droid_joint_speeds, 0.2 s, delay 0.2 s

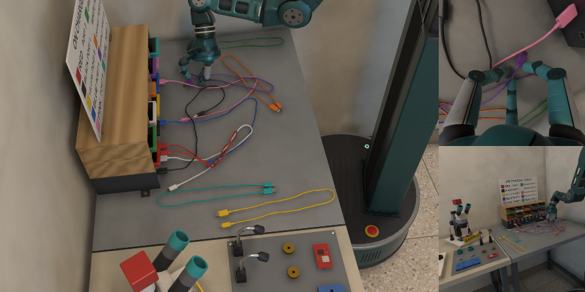R joints 7 23 73 36 -106 55, 524 16 28, 23 3 -97, 49 -87 9, 25, tips 0 -16 153, 27 16 152, -13 8 152. Torso joints 695. Base. Camera 245 1081 1058, 13 -61 -78, -99 -14 -6

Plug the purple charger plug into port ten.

[0.01, 0.01, 0.01, 0.00, -0.01, -0.04, 0.83, 0.000, 0.000, 0.000, 0.000, 0.000, 0.000, 0.000, 0.000, 0.000, 0.000, 0.000, 0.000, 0.00]
